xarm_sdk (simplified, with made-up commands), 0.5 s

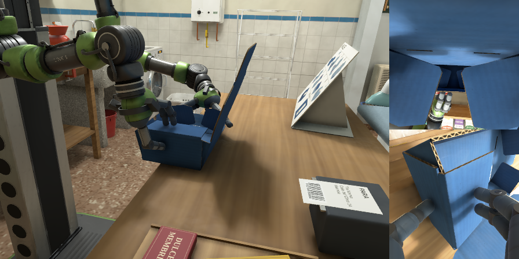R 488 -177 940, 27 61 -74, 3 77 64, 51, tips 0 -34 145, 12 33 146, -12 34 146. L 518 33 895, -7 -87 -49, 100 -8 2, 126, tips 0 102 128, 12 -94 134, -12 -102 129. Base. Camera 715 -779 1206, -23 90 -37, 97 25 3
right.set_servo_cartesian([487.6, -176.9, 940.3, 139.2, 10.8, 168.5])
right.set_gripper_position(341)
right.move_thumb(0.0, -34.2, 144.9)
right.move_index(11.5, 33.2, 146.3)
right.move_middle(-11.5, 33.8, 146.1)
left.set_servo_cartesian([518.2, 33.3, 894.5, 177.9, 61.0, 83.3])
left.set_gripper_position(850)
left.move_thumb(0.0, 101.7, 128.3)
left.move_index(11.5, -94.2, 133.8)
left.move_middle(-11.5, -101.8, 129.4)
base.move(0.0, 0.0, 0.0)

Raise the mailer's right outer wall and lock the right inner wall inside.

right.set_servo_cartesian([494.4, -179.1, 981.4, 154.1, 14.5, 171.8])
right.set_gripper_position(328)
right.move_thumb(0.0, -32.9, 146.0)
right.move_index(11.5, 33.1, 146.1)
right.move_middle(-11.5, 34.1, 146.1)
left.set_servo_cartesian([521.6, 48.1, 905.8, 176.8, 63.1, 78.8])
left.move_thumb(0.0, 101.1, 128.8)
left.move_index(11.5, -94.6, 133.6)
left.move_middle(-11.5, -102.0, 128.2)
base.move(0.0, -0.1, 0.0)
